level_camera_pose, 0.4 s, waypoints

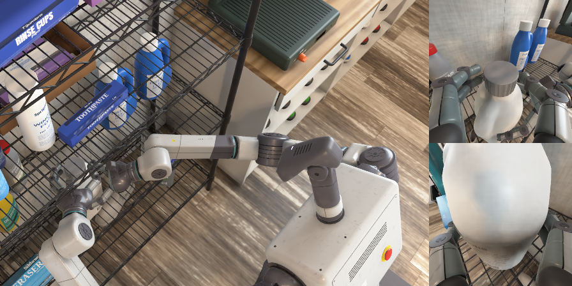R -221 1409 659, -92 32 -22, -23 0 97, 111, tips 0 -66 146, 12 63 147, -12 62 147. L -230 1281 652, -16 29 94, 99 0 17, 65, tips 0 41 145, 12 -41 146, -12 -41 147. Camera 1517, 10 85 51, 99 -12 0
R445852415408532478477500597111t500500500i500500500m500500500 L442820413484529594599500517065t500500500i500500500m500500500

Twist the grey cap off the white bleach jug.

R445852415408533478476500597095t500528504i500473502m500472501 L442820413532528591594500467065t500500501
